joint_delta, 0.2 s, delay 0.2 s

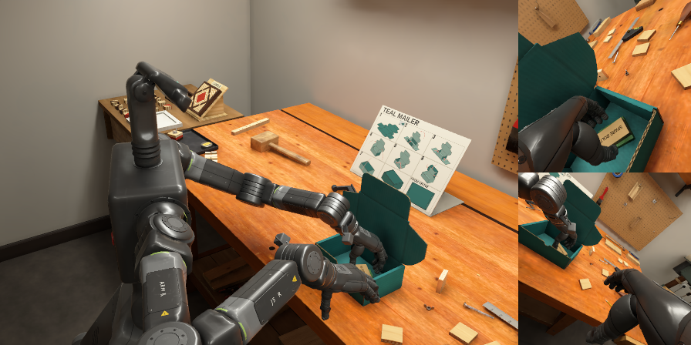R joints 62 96 -57 134 72 -49 33, 381 -326 199, 17 5 -98, 95 25 18, 89, tips 15 -6 124, 21 99 125, 4 99 126, -13 99 122, -28 99 105. L joints 60 3 -62 75 24 -79 49, 564 -64 52, 0 0 -100, -98 17 0, 49, tips 15 -15 125, 21 -78 126, 4 -78 126, -13 -80 122, -27 -88 109. Torso joints 347. Base. Camera 18 -1057 934, 20 86 -46, 97 -23 0

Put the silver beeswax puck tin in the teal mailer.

R501499501501499498501500t500500500i500500500m500500500r500500500l500500500 L526572541651535394508501t500500500i500500500m500500500r500500500l500506500 B500500500
